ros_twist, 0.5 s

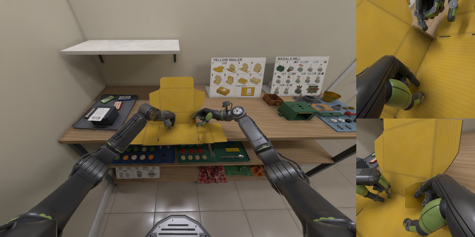R 595 -106 61, -24 79 -57, 96 30 1, 30, tips 15 16 125, 15 77 125, 6 44 74, -10 40 66, -22 39 59. L 594 43 20, 8 -8 -99, -77 63 -11, 5, tips 15 -32 125, 16 -60 126, 6 -44 75, -10 -40 66, -22 -39 60. Base. Head 0 43. Camera 101 0 542, 73 0 -68, 0 -100 0

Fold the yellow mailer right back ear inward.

right_twist: {linear: {x: 0.004, y: 0.012, z: -0.003}, angular: {x: 0.00, y: 0.00, z: 0.00}}
right_gripper: {position: 0.031}
right_thumb: {thumb_x: 0.000, thumb_y: 0.000, thumb_z: 0.000}
right_index: {index_x: 0.000, index_y: 0.001, index_z: 0.002}
right_middle: {middle_x: 0.000, middle_y: 0.000, middle_z: 0.000}
right_ring: {ring_x: 0.000, ring_y: 0.000, ring_z: 0.000}
right_little: {little_x: 0.000, little_y: 0.000, little_z: 0.000}
left_twist: {linear: {x: 0.002, y: 0.000, z: -0.001}, angular: {x: 0.00, y: 0.00, z: 0.00}}
left_gripper: {position: 0.000}
left_thumb: {thumb_x: 0.001, thumb_y: 0.001, thumb_z: -0.001}
left_index: {index_x: 0.000, index_y: 0.000, index_z: 0.000}
left_middle: {middle_x: 0.000, middle_y: 0.000, middle_z: 0.000}
left_ring: {ring_x: 0.000, ring_y: 0.000, ring_z: 0.000}
left_little: {little_x: 0.000, little_y: 0.000, little_z: 0.000}
cmd_vel: {linear: {x: 0.000, y: 0.000}, angular: {z: 0.000}}
head: {pan: 0.00, tilt: 0.00}
